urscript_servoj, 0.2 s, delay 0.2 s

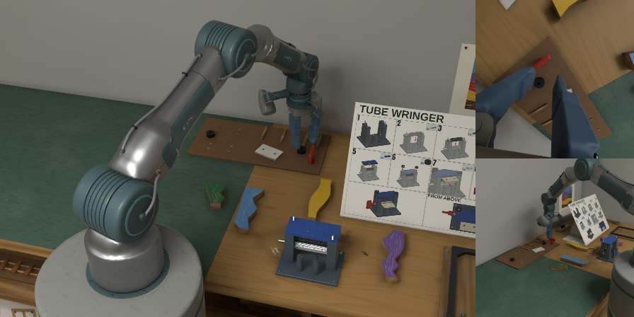R joints 3 62 66 0 52 -56, 727 -39 80, -1 0 -100, -79 61 1, 35. Torso joints 265. Base. Camera -662 -733 1238, 66 43 -62, 52 -85 -3
servoj([0.0559, 1.0744, 1.1559, -0.0013, 0.9159, -0.9734])
rq_move(156)
set_torso([0.265])
set_base([0.000, 0.000, 0.0000])

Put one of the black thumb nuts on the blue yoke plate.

servoj([0.0273, 1.1817, 0.9715, 0.0056, 0.9743, -0.8636])
